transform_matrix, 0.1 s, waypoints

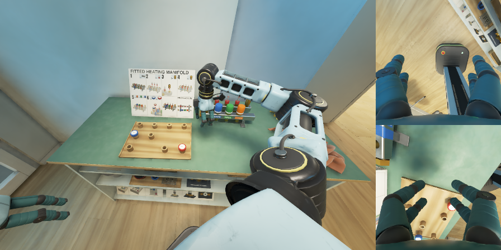R 410 -415 148, 0 -1 -100, -91 42 -1, 44, tips 19 -30 131, 19 30 131, -19 30 131, -19 -30 131. L 368 183 208, 0 0 -100, 0 -100 0, 112, tips 19 66 131, 19 -66 131, -19 -66 131, -19 66 131. Base. Head -41 44. Camera 115 -55 553, 54 -48 -69, -66 -75 0
right matrix: -0.417 -0.909 0.000 0.410 -0.909 0.417 -0.012 -0.415 0.011 -0.005 -1.000 0.148; gripper: 0.044; thumb: 0.019 -0.030 0.131; index: 0.019 0.030 0.131; middle: -0.019 0.030 0.131; ring: -0.019 -0.030 0.131
left matrix: 1.000 0.000 -0.002 0.368 0.000 -1.000 0.001 0.183 -0.002 -0.001 -1.000 0.208; gripper: 0.112; thumb: 0.019 0.066 0.131; index: 0.019 -0.066 0.131; middle: -0.019 -0.066 0.131; ring: -0.019 0.066 0.131
base: 0.000 0.000 0.000
head: -0.720 0.762

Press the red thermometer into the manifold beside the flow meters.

right matrix: -0.413 -0.911 -0.003 0.413 -0.911 0.413 0.002 -0.320 -0.001 0.003 -1.000 0.117; middle: -0.019 0.031 0.131
left matrix: 1.000 0.000 -0.001 0.368 0.000 -1.000 0.000 0.184 -0.001 0.000 -1.000 0.208
head: -0.716 0.763
